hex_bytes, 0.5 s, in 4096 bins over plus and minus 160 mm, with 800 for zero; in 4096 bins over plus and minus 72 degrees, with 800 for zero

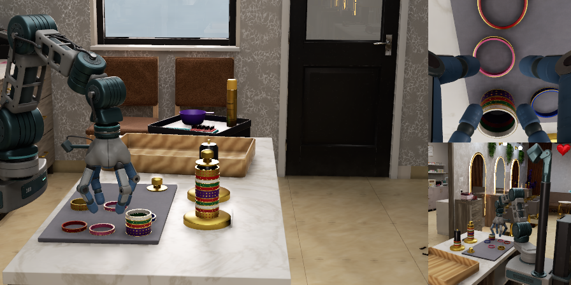R -243 522 1600, 1 100 0, 77 0 64, 65, tips 0 -42 157, 42 0 157, 0 42 157, -42 0 157. Base. Camera 1494, 0 23 97, 100 0 0

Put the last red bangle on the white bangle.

ABE5628FF7FE80A8F7984800800800800800800800800800800800800800800800
